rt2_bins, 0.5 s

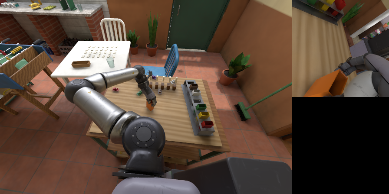R 62 -468 875, 0 0 -100, -67 74 0, 41, tips 12 11 105, 20 65 105, 5 65 105, -8 34 51. Base. Head -85 52. Camera 57 -78 1421, 5 -61 -79, -100 -9 0

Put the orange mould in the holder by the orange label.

0 65 80 165 128 127 176 171 128 128 128 128 128 128 128 128 128 128 128 127 128 128 128 128 128
